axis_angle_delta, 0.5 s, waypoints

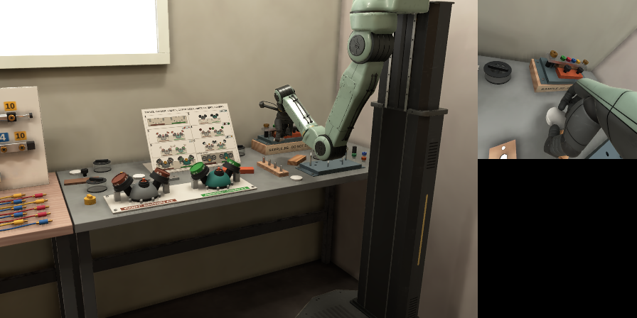R 60 -562 92, 10 -1 -100, -69 -72 -6, 22, tips 23 26 129, 23 83 130, 8 52 88, -14 49 78. Base. Camera 1129 1110 568, -44 -86 -27, -89 46 0

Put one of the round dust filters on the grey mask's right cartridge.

position: 18.2 5.5 2.0; rotation: -0.15 -0.32 0.93 26.4; gripper: 2.1; thumb: 0.0 0.1 0.0; index: 0.0 -0.1 0.0; middle: 0.0 0.0 0.0; ring: 0.0 0.0 -0.1
base: 0.0 0.0 0.0
